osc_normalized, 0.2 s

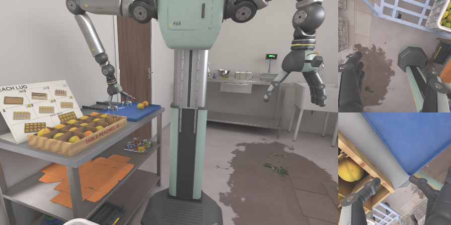R -50 -446 118, -21 16 -96, -71 65 26, 60, tips 0 -40 145, 23 103 129, 0 38 146, -23 102 129. L 431 365 304, 0 0 -100, 0 -100 0, 126, tips 0 76 145, 23 -74 147, 0 -74 147, -23 -74 147. Base. Camera 1098 89 421, -95 -17 -27, -18 98 2

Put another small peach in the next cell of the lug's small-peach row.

[-0.294, 0.021, 0.003, 0.020, 0.019, 0.072, 0.04, 0.000, 0.000, 0.000, 0.000, 0.000, 0.000, 0.000, 0.000, 0.000, 0.000, 0.000, 0.000, 0.000, 0.000, 0.000, 0.000, 0.000, 0.000, -1.00, 0.000, 0.000, 0.000, 0.000, 0.000, 0.000, 0.000, 0.000, 0.000, 0.000, 0.000, 0.000, 0.000, 0.000, 0.000]
